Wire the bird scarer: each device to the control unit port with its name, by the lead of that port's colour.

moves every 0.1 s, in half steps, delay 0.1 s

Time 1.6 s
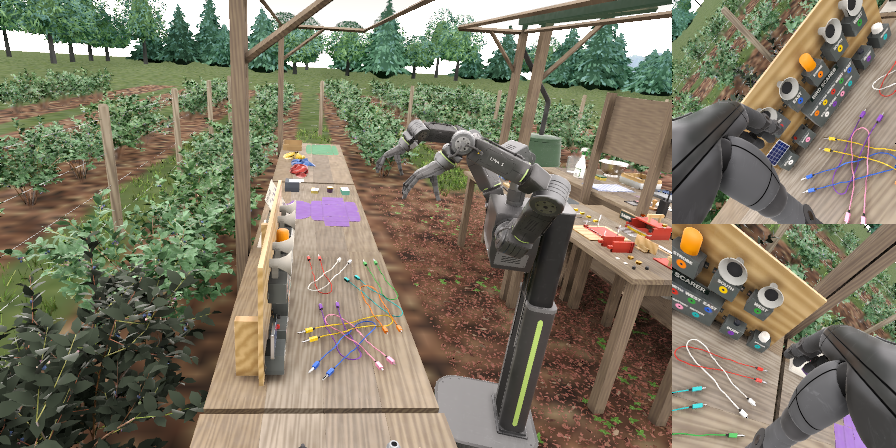C520 R562601692500600500403500524081t513490603i518589604m503590605r489590602l476588586e651571723 L570590572500600500597500476081t513510603i518411604m503410605r489410602l476412586e657577548

R502458503e500448503 L504458502e502450496
R504474502e498464501 L504472502
L503486500
hold
hold
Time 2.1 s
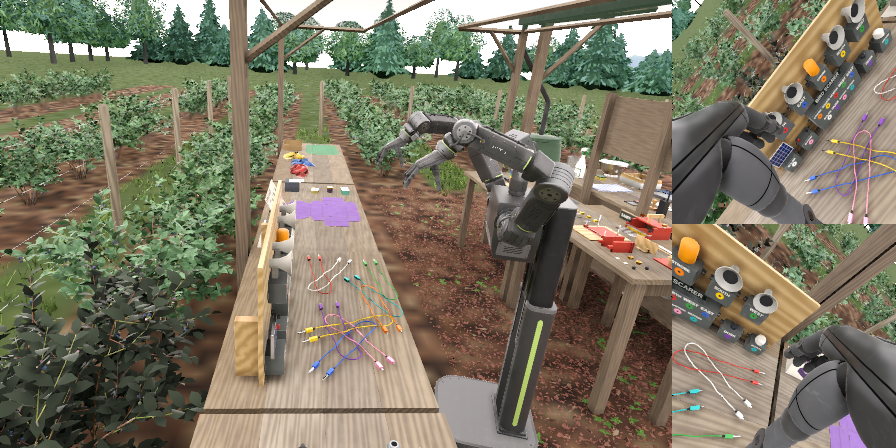C520 R562595693500600500403500524081t513490603i518589604m503590605r489590602l476588586e651564723 L570584572500600500597500476081t513510603i518411604m503410605r489410602l476412586e658570547

hold
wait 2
Li499500500m500504500r500501500
Li498500500m500524497r500515501l500505502
Li496500500m501545480r500540492l502528506
Li496500500m501546466r502554468l506550491
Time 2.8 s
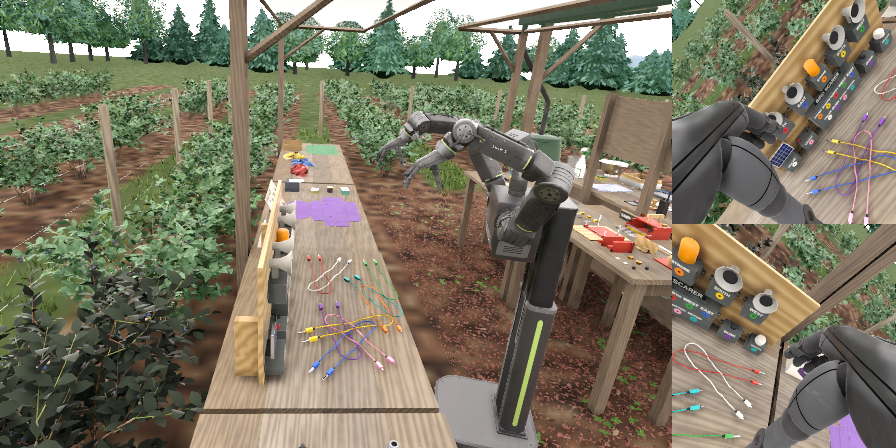C520 R562595693500600500403500524081t513490603i518589604m503590605r489590602l476588586e651564723 L570584572500600500597500476080t513510603i516411604m503424604r489418603l477415587e658570547

Lm501529461r502540454l506549467
Lm501511475r502519465l502528461
Lr501503484l501507472
Lm501501496
R502500503t500502501i500498501m500498500r500498500l500499501 L502500503t500498501i500503501m500500498r500499496l501500496
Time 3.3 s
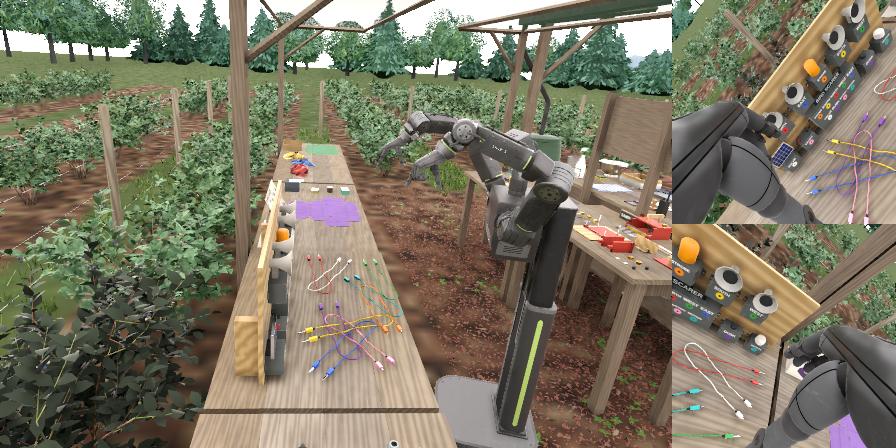C520 R562595693500600500403500524081t513490603i518589604m503590605r489590602l476588586e651564723 L570584572500600500597500476060t513511603i513412604m505463564r492467560l482467553e658570547

R509512516494496499500t500507501i500493501m500492500r500492500l500495503 L496518505504498502500t500493501i500508501r500499496
R520530533486490498500t500511501i500488501m500488500r500488500l500491504 L488542507510498503500t500489501i500512501
R535554554476484495500t500512500i500488500m500488500r500488500l501491504e523538603 L478572511515496504500t500488501i500511500
R550572570468480494500t500512500i500489500m500488500r500488500l501492503e531558632 L469598516520494503500
R562588583464478492500t500512500i500489500m500488500r500488500l500492502 L463622520522490503500i500506499
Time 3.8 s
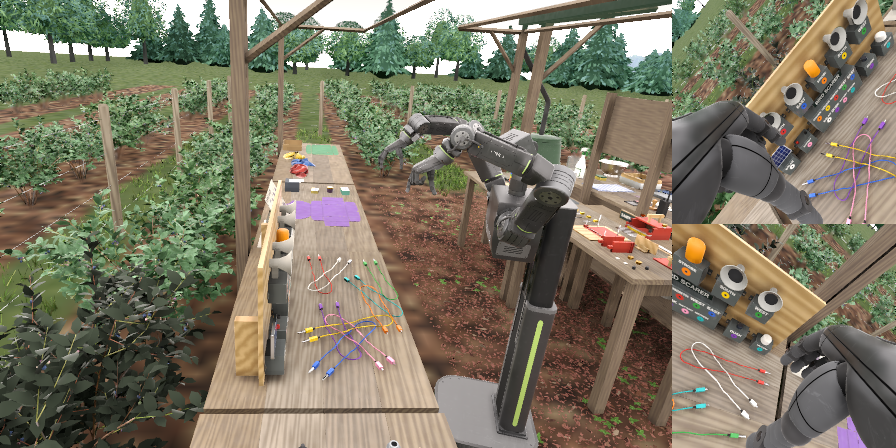C520 R565600697502600493402503519062t513502604i518576605m503577605r490577602l477579590e654568736 L567591572499600506597502477042t513499606i513426606m505463562r492466556l482467550e657574543

R574598592460476490500t500513500i500488500m500488500r500488500l500488501 L460642523527488502500t500496498i500510499e482544463
R583606593458478491500t500513500i500489500m500488500r500488500l500486501 L459652526528488501500t500493499i500512500e478544467
R590608593458478491500t500511500i500489500m500488500r500489500l500488500 L462658526530488500500t500490500i500512500e470540473
R595610589460482493500t500508500i500495500m500495500r500495500l500495500 L464660529530486500500t500489500i500505500
R598610587462484493500t500503500i500495500m500495500r500496500l500496500 L466660531529486498500t500489500i500505500
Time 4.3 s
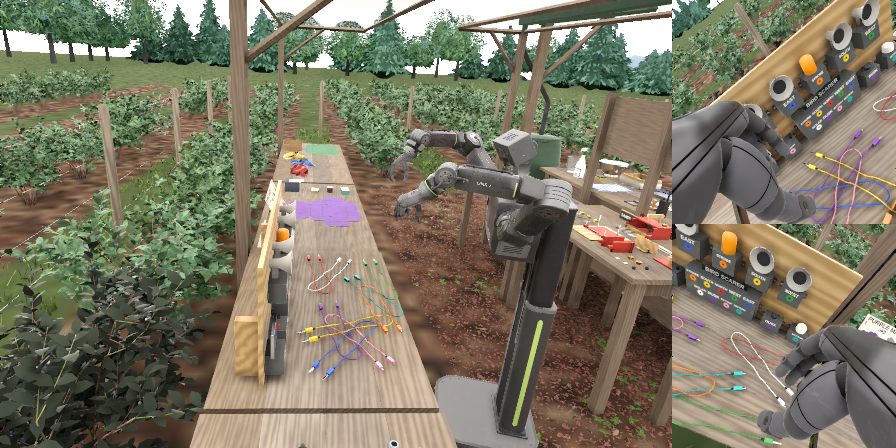C520 R580620714510594467401511501028t513519605i518560606m503559605r490560602l477562592e668589764 L558620577497597523599506486025t513489605i513440605m505463562r492466556l482467550e652583537

R602610583464486495500i500499500m500499500r500498500l500497500 L466660535529486498500t500490500i500503500
R606610581466488495500t501507498i500494499m500496499 L466662535529484498500t500494499i501510498r500500499e428522504
R608608577468490497500t500501500i500499500m500499500 L468662537528484497500t499500500i499501500r500500499e416512518
R610606573470494497500t500507498i500496499m500498499 L470660537528484497500t500497499i500502499e402502536
R616604571473496498500t499498501i500502500m500501500 L472660539526484498500t501482495i502514495m500500498r500500499l500500499e383498558
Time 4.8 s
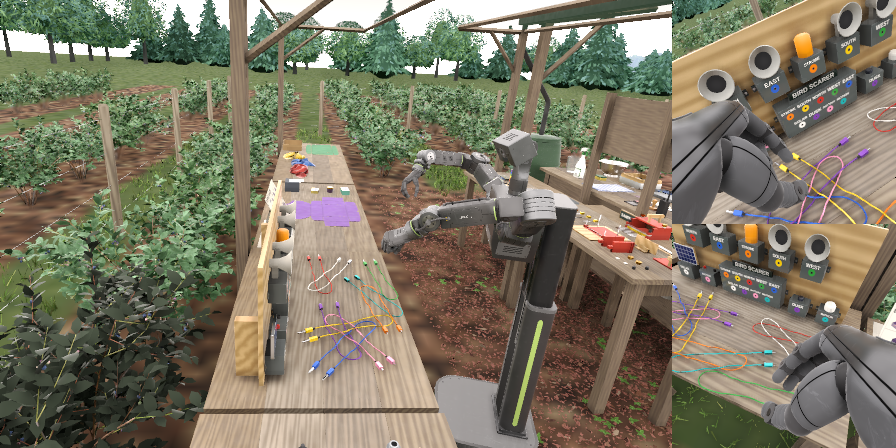C520 R602643731516582445401512490019t513524604i518555605m503556605r490557602l477558592e689616777 L550654586496590543600506498013t513479604i513445605m505463562r492466555l482467550e638587538

R620602567476498495500i500501500e624624489 L474660539526482498500t500499500i500499500m500500501r500500501l500499500e366502575
R625600563478500494500 L476662541526482498500t500495499i500504499m500501500r499500500
R627598562481502494500e623586460 L478662544526482498500t499508502i498490503m500500501r500500501l500500501
R630594560482502493500e621562451 L480656543526482498500
R633588557484504492500e613532447 L482644539522482499500
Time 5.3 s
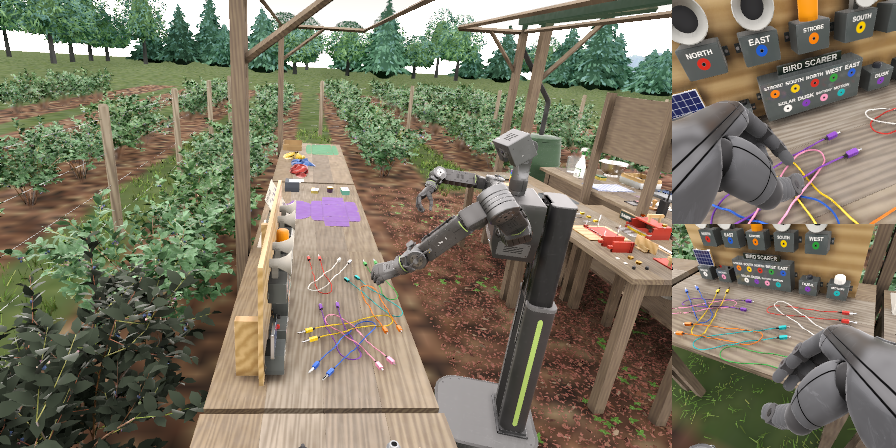C520 R623661742517573434401512488021t512523605i518556605m503556605r490557602l477558592e714638772 L545682594492582556600503509006t513474603i513448604m505464562r491466555l482467550e613593550

R627578552487504492500e602506449 L485624534519484498500
R616566545490504493500e582484456 L489604528514488499500
R594552535494504492500e562474466 L491578522513490500500
R570538527495502494500e540476477 L495556516
R545522516e520488487 L497532510
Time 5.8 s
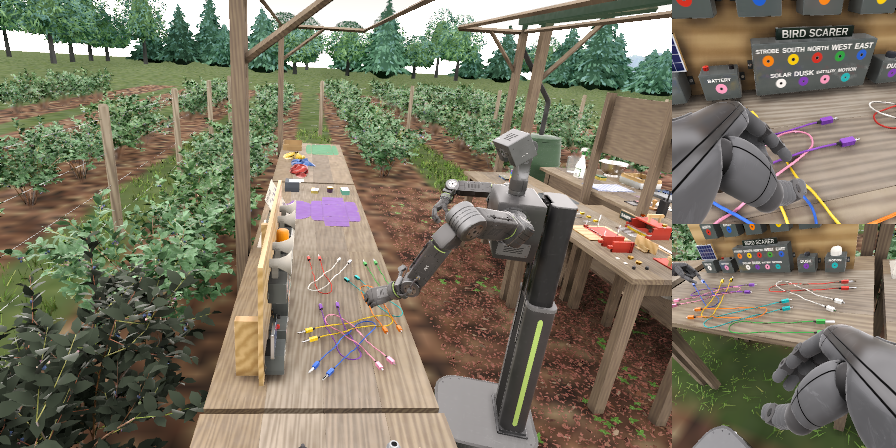C520 R645675751518567427402516490021t512523605i518556605m503557605r490557602l477558592e731637763 L542704600488575565598500518011t512477604i513444605m505463562r492466556l482467550e601609556

hold
hold
L502502499
hold
hold
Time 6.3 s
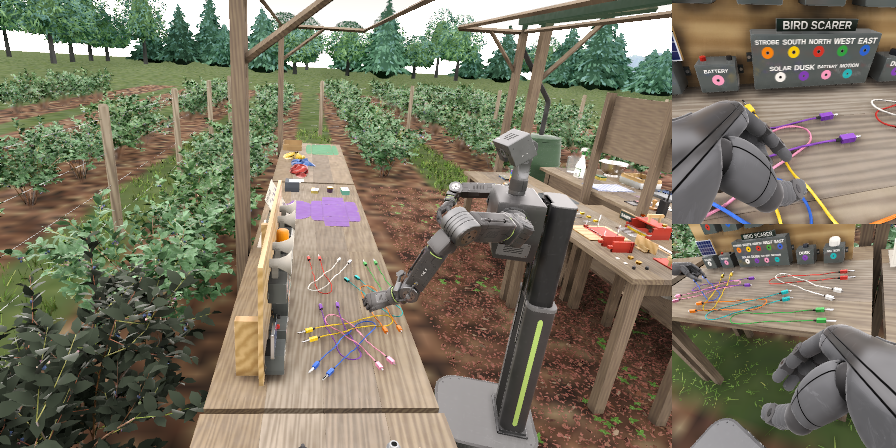C520 R649677753519566427402517490021t512523605i518556605m503557605r490557602l477558592e732637762 L542707601487575565598501519011t512477604i513444605m505463562r492466556l482467550e599611557

hold
L502498499
hold
L503496498
R503498498
hold
L502498499
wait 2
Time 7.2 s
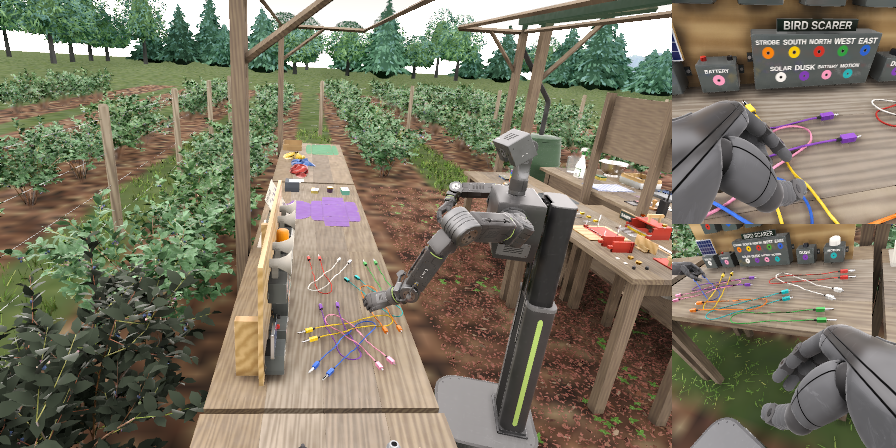C520 R649677753519566427402517490021t512523605i518556605m503557605r490557602l477558592e733637762 L542707601487575565598501519011t512477604i513444605m505463562r492466556l482467550e600610557

B502500500
B511498498
B523496496
R495502504 B535494494
B545492493
B551491491
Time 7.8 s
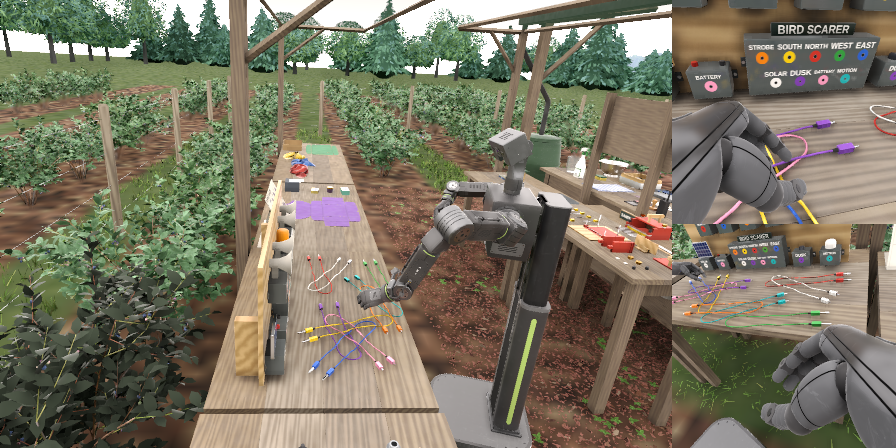C520 R639677759517566427402517492021t512523605i518556605m503557605r490557602l477558592e721637767 L529706609488575565598501518011t512477604i513444605m505463562r492466556l482467550e585611564

B554490491
B553491491
B550491492
B542493492
B532494494
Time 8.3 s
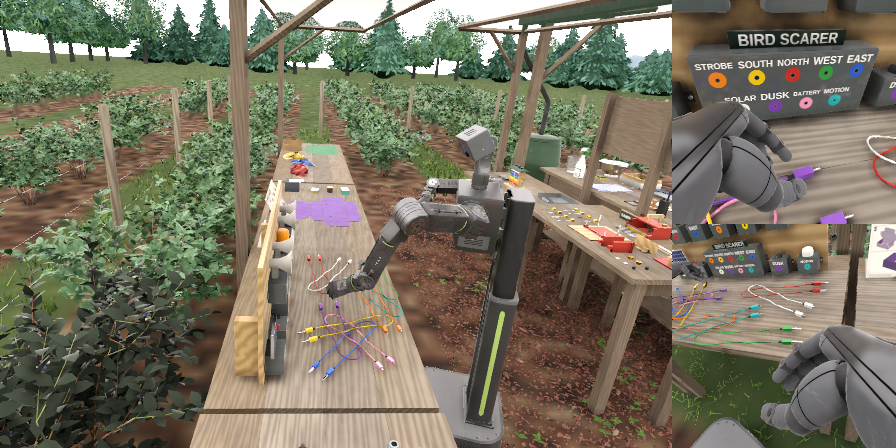C520 R618677771516566426402517495021t512523605i518556605m503557605r490557602l477558592e701637777 L504707625490575566599500515011t512477604i513444605m505463562r492466556l482467550e558610578

B520497496
hold
hold
hold
hold
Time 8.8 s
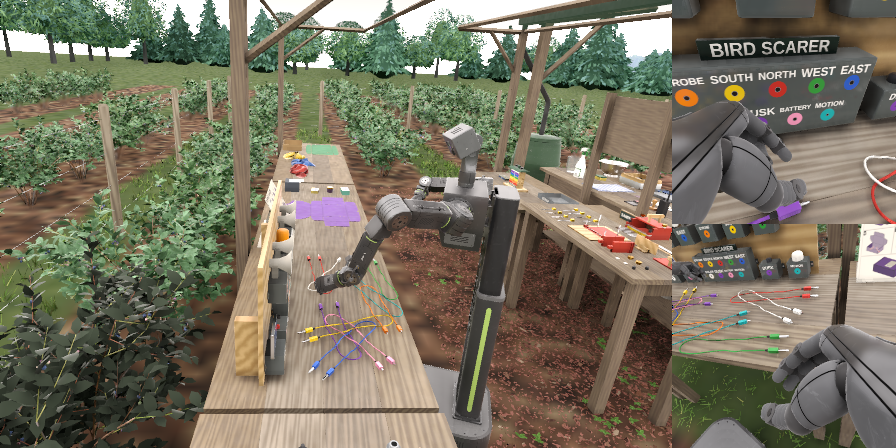C520 R614677774514566426402517496021t512523605i518556605m503557605r490557602l477558592e697637779 L499706628490575566599501514011t512477604i513444605m505463562r492466556l482467550e553610581

hold
hold
hold
hold
hold
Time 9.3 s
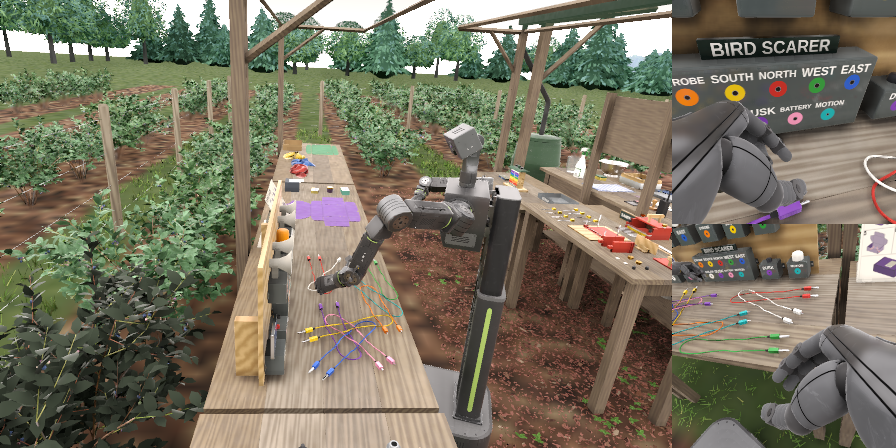C520 R613677775515566426402517496021t512523605i518556605m503557605r490557602l477558592e697637779 L498707629490575566599500514011t512477604i513444605m505463562r492466556l482467550e553610581

hold
hold
hold
Le506508485
Le514514472
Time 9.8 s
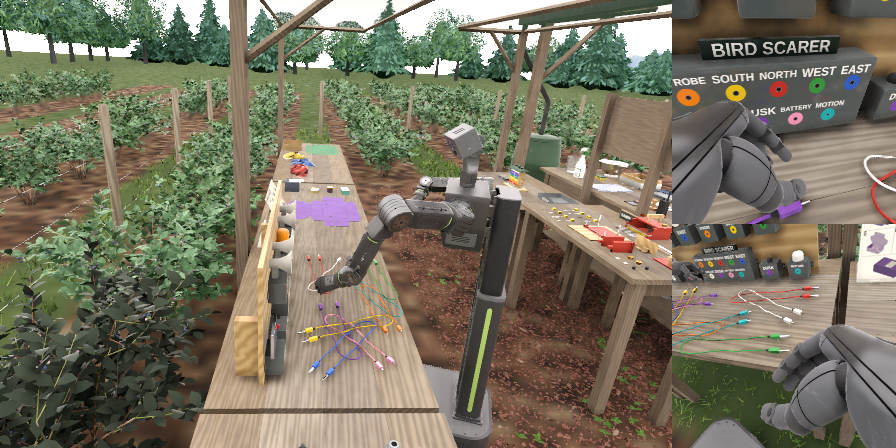C520 R613677775515566426402517496021t512523605i518556605m503557605r490557602l477558592e697637779 L498707629490575566599501514011t512477604i513444605m505463562r492466556l482467550e553611581

L505494494e521514462
L513482480502502499500
L522466463500502497500
L537452442502504496500
L548448427505506496500
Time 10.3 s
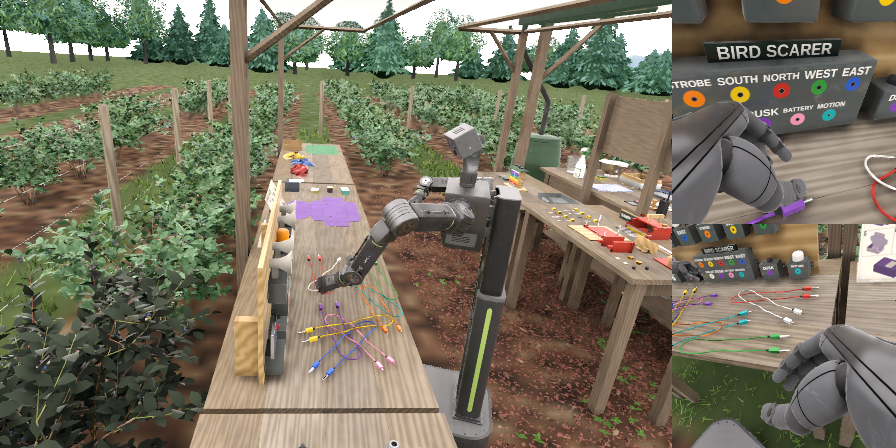C520 R613677775515566426402517496021t512523605i518556605m503557605r490557602l477558592e697637779 L500703624492575566599499513011t512477604i513444605m505463562r492466556l482467550e560610571

L553458418509506498500
L551480422510506500500
L540508437510502503500
L524532465508502504500
L503548490
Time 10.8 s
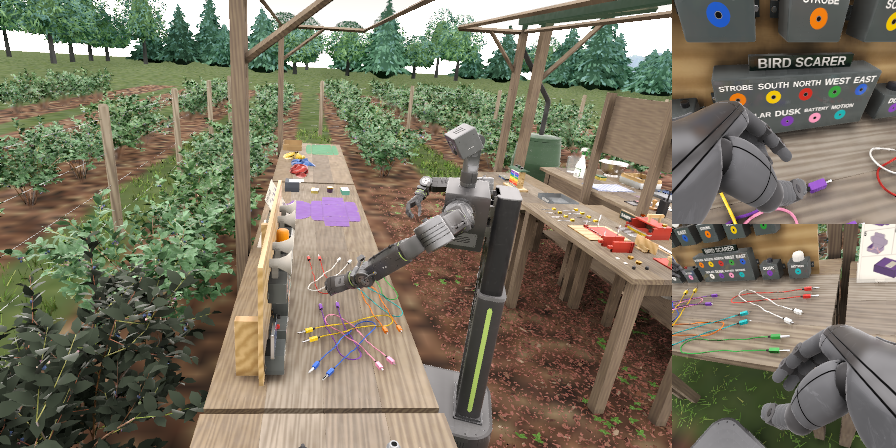C520 R613677774515566426402517496021t512523605i518556605m503557605r490557602l477558592e697637779 L509698611493571570599499511011t512477604i513444605m505463562r492466556l482467550e585624550

L489556506501498502500
L475562516498496501500
L463574528496494501500
L455578536493494500500
L454574539492496499500
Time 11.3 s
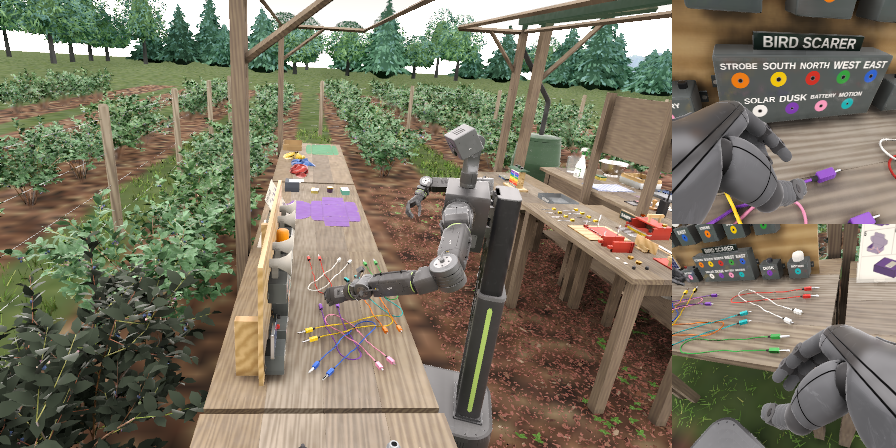C520 R613677774515566426402517496021t512523605i518556605m503557605r490557602l477558592e697637779 L505710612492571570599500512011t512477604i513444605m505463562r492466556l482467550e593655552

L459562536492496499500
L470546527
L480530520494498499500
hold
hold
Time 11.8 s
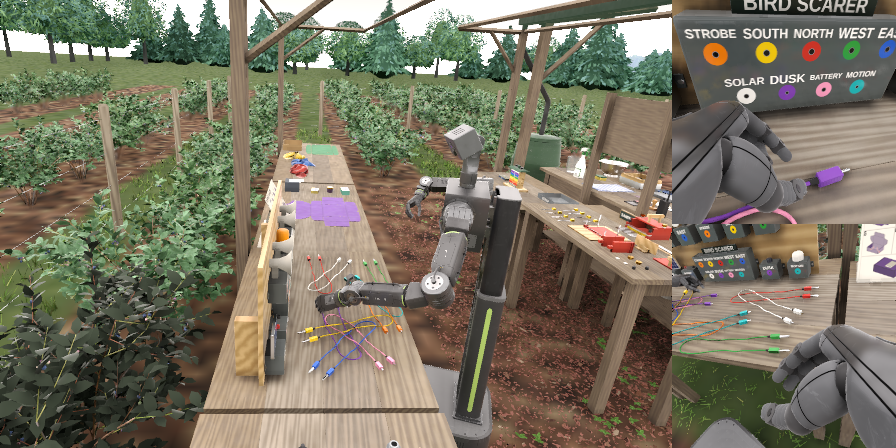C520 R613677775515566426402517496021t512523605i518556605m503557605r490557602l477558592e697637779 L498721619491574567599499513011t512477604i513444605m505463562r492466556l482467550e590669560

hold
hold
L500498513501498502500
L497500530501496502500
L496514548500494500500
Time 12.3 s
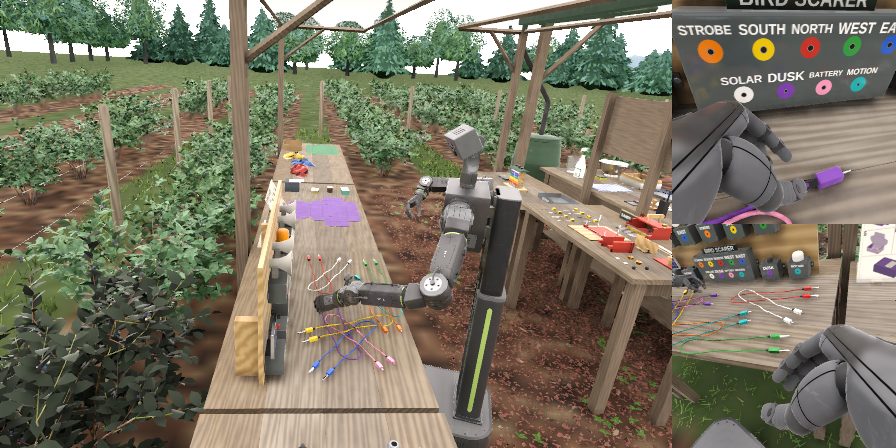C520 R613677775515566426402517496021t512523605i518556605m503557605r490557602l477558592e697637779 L498721620491574566599500514011t512477604i513444605m505463562r492466556l482467550e590671562

L494528555500492500500
L495538546
L496538531
L499532516
L500524507
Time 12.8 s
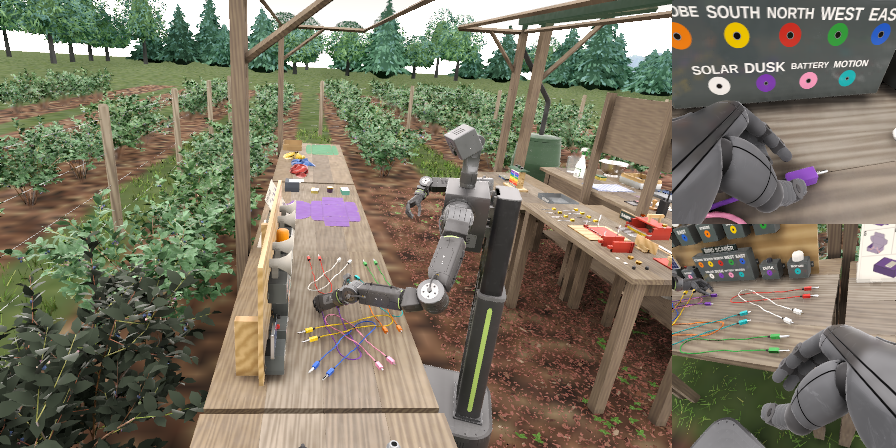C520 R613677775515566426402517496021t512523605i518556605m503557605r490557602l477558592e697637779 L496728629488574566598500518011t512477604i513444605m505463562r492466556l482467550e589680570

L501514502
hold
hold
Lt500498500i500502500
Lt500496500i500504500
Li500505500
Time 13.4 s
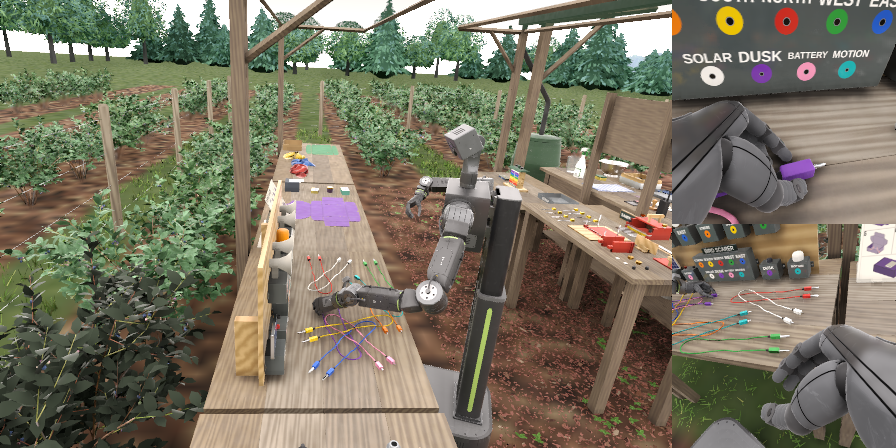C520 R613677775515566426402517496021t512523605i518556605m503557605r490557602l477558592e697637779 L496729629488574566598500518010t513477604i513445605m505463562r492466556l482467550e589680570

Lt499496500i500505500
Lt499497500i500505500
Lt500497500i501506500
Lt500496500i501506500
Lt500496499i501506498l500500499
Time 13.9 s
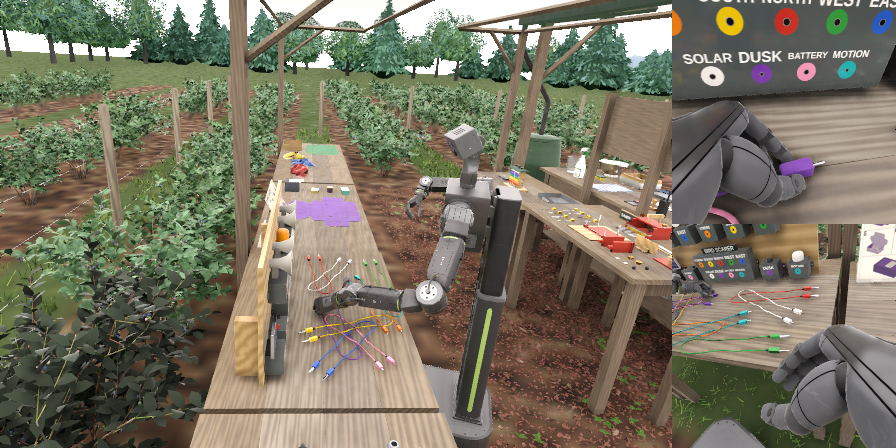C520 R613677775515566426402517496021t512523605i518556605m503557605r490557602l477558592e697637779 L496729629488574566598500518004t513473605i513450606m505463562r492466556l482467550e589680570

Lt501488496i502513495m500500498r500500498l500500498
Lt501480492i503519491m500500497l501500498
Lt501479492i503519491r500500497l501500498
Lt501481493i502517492m500500497l501499498
L502500499t501484495i499515494m500500497r500500498
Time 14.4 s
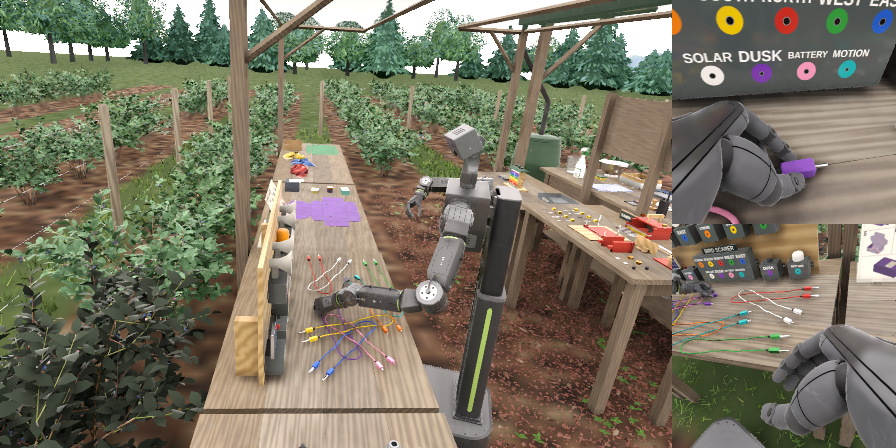C520 R613677775515566426402517496021t512523605i518556605m503557605r490557602l477558592e697637779 L496729629488574566598500518001t513472604i518452606m505463560r492466553l483467548e589680570

Lt502482493i499517492r500500498l500500498
Lt502480492i499519491m500500497r500500498l500500498
Lt502479492i502521490r500500498
Lt501485495i503515494m500500498r500500498l500500498
L502498499t501489497i502512496m500500498r500500498
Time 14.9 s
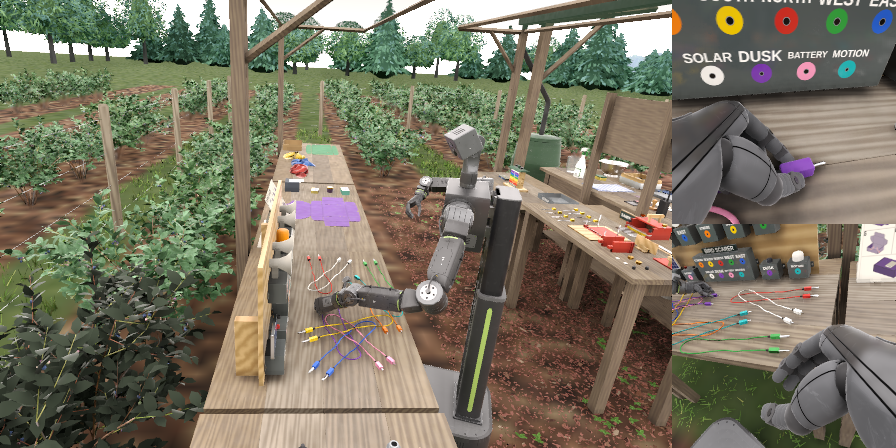C520 R613677775515566426402517496021t512523605i518556605m503557605r490557602l477558592e697637779 L496729629488574566598500518001t513471604i514452605m505463555r492466550l482466545e589680570

L502484499m500500498r500500498l500500498
L502464499502500499500t500491497i500511496r500499498
L502438496504500495500m500499498l500499499
L502414493507498492500t501490497
L506392488509496488500r499499499
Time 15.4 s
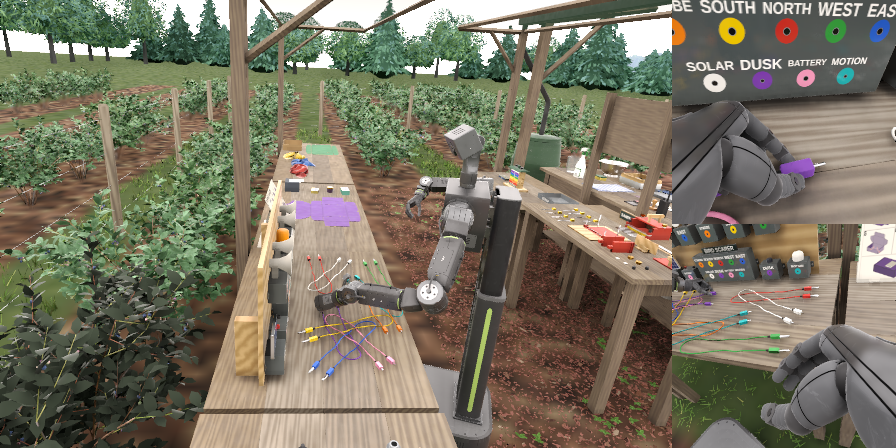C520 R613677775515566426402517496021t512523605i518556605m503557605r490557602l477558592e697637779 L496724629489574567598498518003t513472605i513452606m505462553r492466548l482466543e589678568

L510372483512492486500t502487496i502512496l500499500
L512354479514490482500t502485495i503514495
L514342475517488480500t502483494i503516493r500499500
L514332472519486478500t502481493i503518492
L513326470519484478500t503480492i503520491
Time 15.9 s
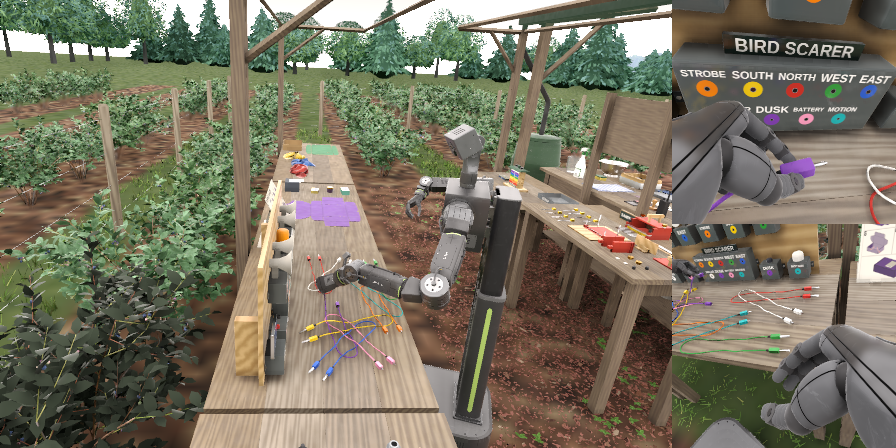C520 R613677775515566426402517496021t512523605i518556605m503557605r490557602l477558592e697637779 L498697625493569572596486524002t513472604i514452606m505462552r491465547l482465543e588665558

L512326469519482478500t503478491i503520490e488406461
L509328466517480480500
L506328465518478481500
L504328462520478483500
L504330459521476484500
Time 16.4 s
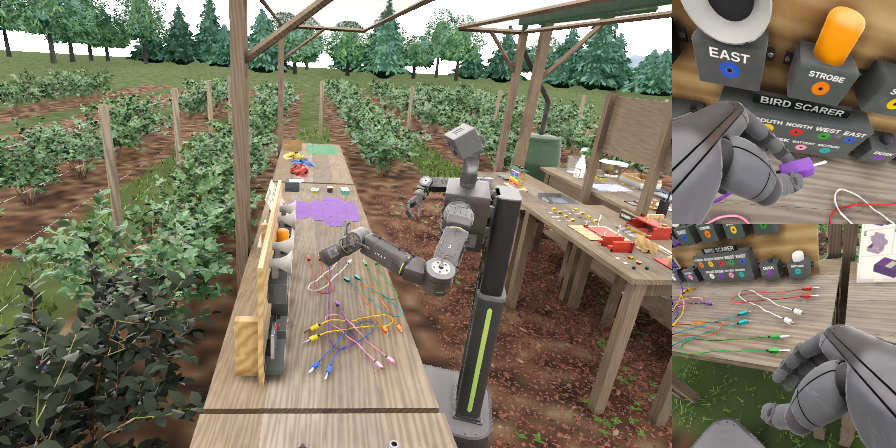C520 R613677775515566426402517496021t512523605i518556605m503557605r490557602l477558592e697637779 L499663619491561579589469534002t512471604i514452605m505462552r492464547l482465543e586648552

L505332454520476487500
L506332451523474490500
L508332447524472492500e506406485
L511336444525470494500e534362479
L512338443525470494500t504480492
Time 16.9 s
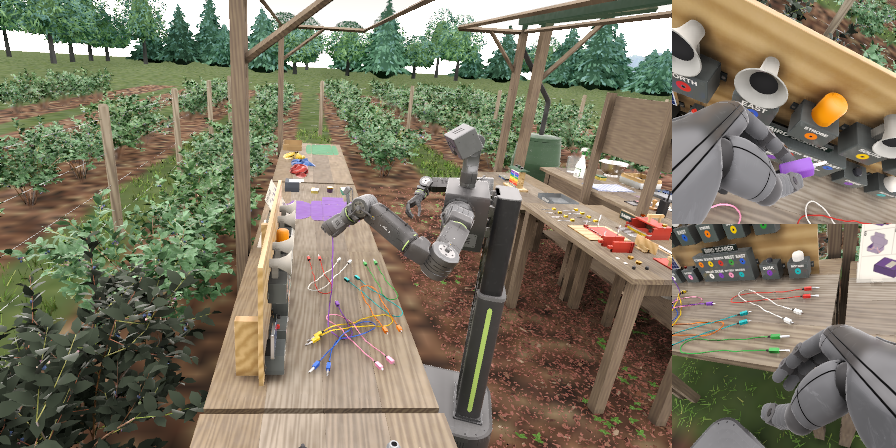C520 R613677774515566426402517496021t512523605i518556605m503557605r490557602l477558592e697637779 L499630610481549585579456543002t512471604i514452605m505462552r492464547l482465543e587630549

L514338442526468495500
L517334442528466497500
L518336447530466500500
L517338450531466502500
L517338452534464502500
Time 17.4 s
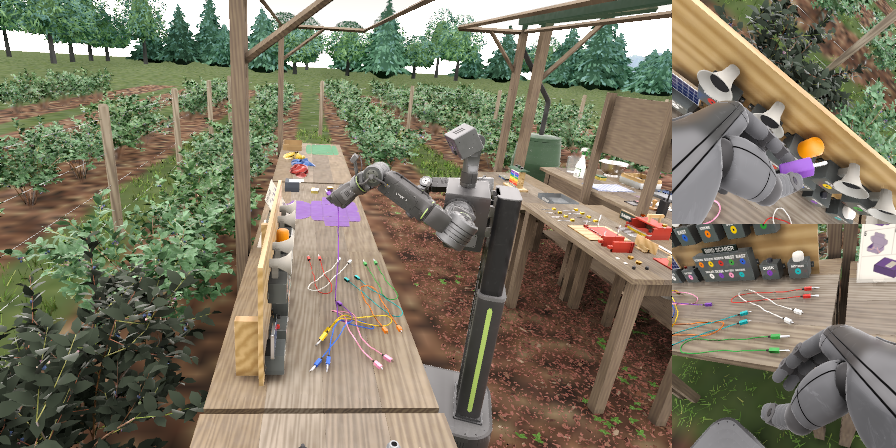C520 R613677774515566426402517496021t512523605i518556605m503557605r490557602l477558592e697637779 L501598599463534586567445550002t512471604i514452605m505462552r492464547l482465543e596606549

L516336458534464502500
L516332465535462504500t505479492i503521491
L516332471536462505500
L516332475539462508500
L516334478539464508500
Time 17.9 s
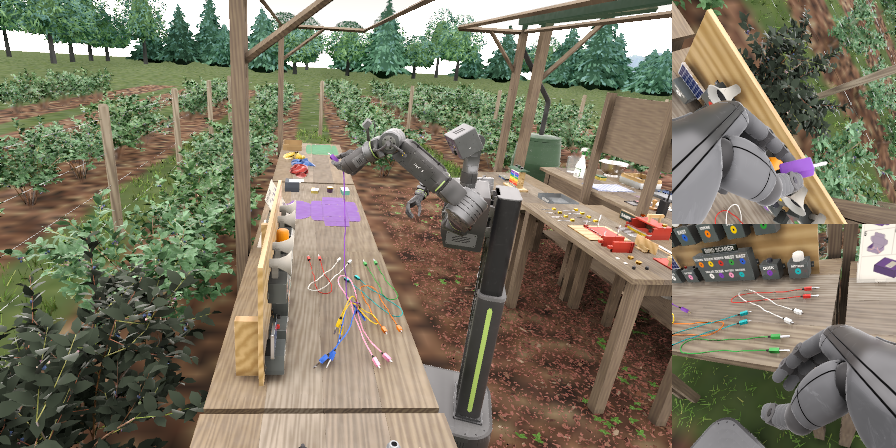C520 R613677774515566426402517496021t512523605i518556605m503557605r490557602l477558592e697637779 L503565591442514580555434551001t512471604i514451606m505462552r492464547l482465543e601588556

L514346482537466510500
L512364486534470509500
L510392490527476510500
L510420493522482509500
L506452495
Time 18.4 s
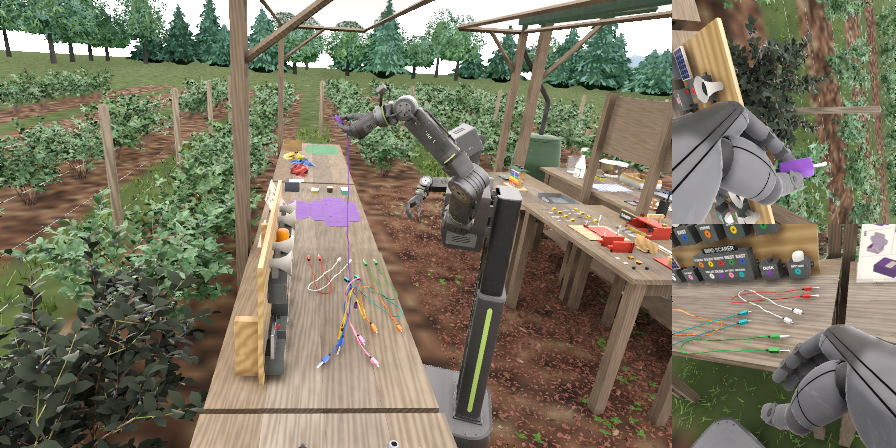C520 R613677775515566426402517496021t512523605i518556605m503557605r490557602l477558592e697637779 L505537587426493567549426546001t512470604i514451606m505462552r492464547l482465543e602576565

hold
Lt505481492
L503496498
hold
hold
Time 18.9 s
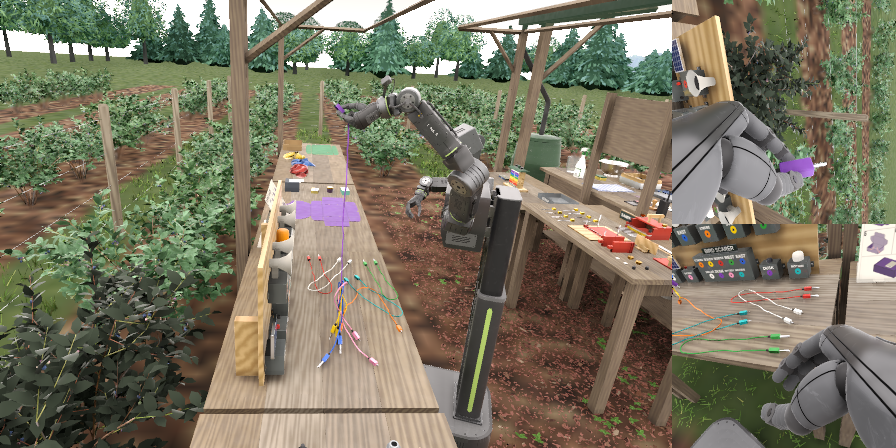C520 R613677774515566426402517496021t512523605i518556605m503557605r490557602l477558592e697637779 L505533587424489564549425545001t513470604i514451606m505462552r492464547l482465543e602574566

hold
hold
L503500498
hold
hold
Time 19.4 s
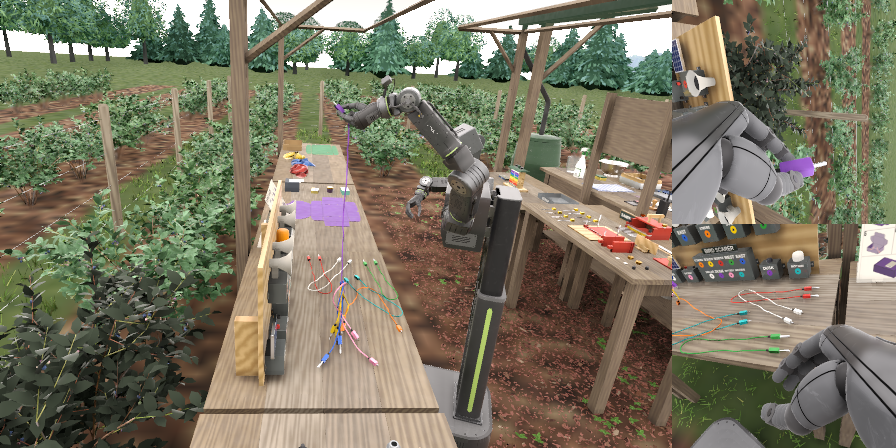C520 R613677775515566426402517496021t512523605i518556605m503557605r490557602l477558592e697637779 L505533586424489564549425545001t513470604i514451606m505462552r492464547l482465543e602574566

L502500499
hold
hold
hold
hold
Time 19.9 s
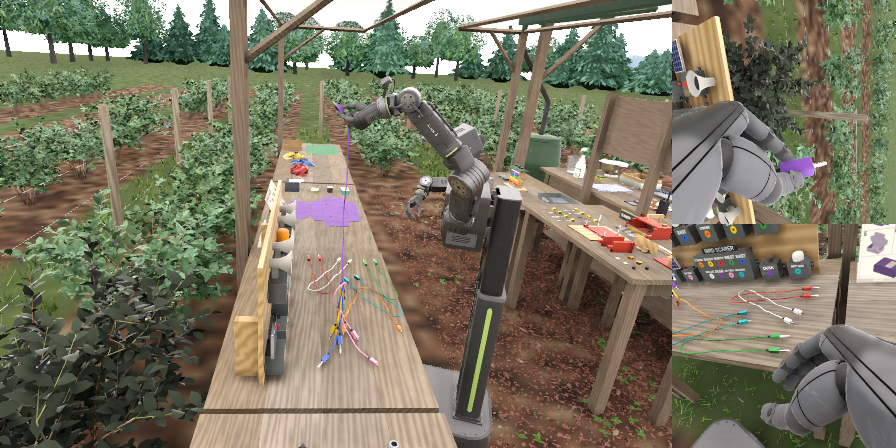C520 R613677775515566426402517496021t512523605i518556605m503557605r490557602l477558592e697637779 L505533586424489564549425545001t513470604i514451606m505462552r492464547l482465543e602575566

hold
hold
R502494499 L503494500
R502484499e500484500 L503484500e499486498
R502468499e500468500 L503468500e499470498
